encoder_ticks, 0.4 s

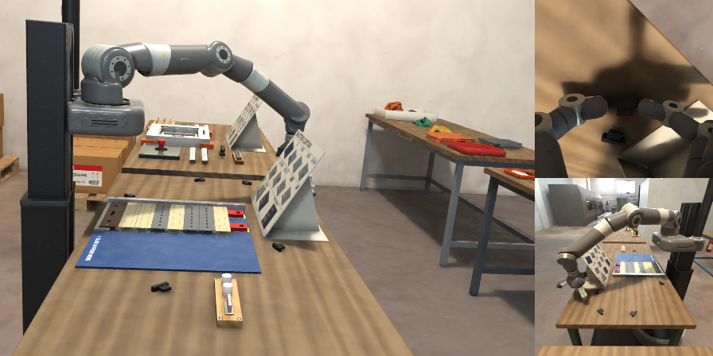R joints -34 79 -22 48 0 76 56, 697 278 17, -10 -11 -99, 50 -86 4, 33, tips 0 -30 158, 30 116 164, 0 26 160, -30 115 165. Torso joints 907. Base. Camera 143 -1707 541, 23 95 -23, 97 -22 9
1664,2946,1798,2589,2045,2908,2683,33,0,-30,158,30,116,164,0,26,160,-30,115,165,907,0,0,2048

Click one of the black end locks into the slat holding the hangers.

1587,2845,1810,2747,2044,2844,2671,18,0,-28,157,30,113,166,0,24,159,-30,119,163,907,0,0,2048
